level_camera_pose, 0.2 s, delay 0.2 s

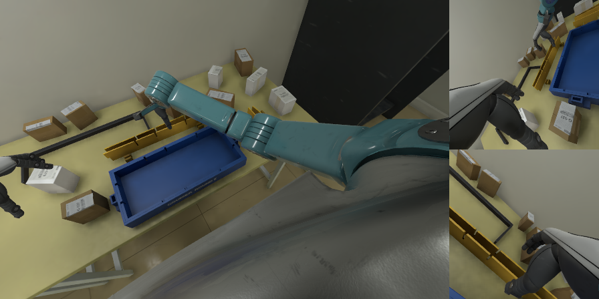R -219 502 450, 1 100 0, -50 0 86, 73, tips 15 2 124, 21 90 125, 4 91 125. L -457 415 152, 0 100 0, -1 0 -100, 96, tips 15 12 123, 21 -106 124, 4 -106 125. Base. Head -31 58. Camera 605, 0 85 53, 100 0 0
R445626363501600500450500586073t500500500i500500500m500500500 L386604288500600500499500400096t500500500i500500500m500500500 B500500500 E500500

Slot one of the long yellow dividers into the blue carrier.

R435631363500600500450500586038t500519500i500481500m500480500 L380597282500600500502500400096
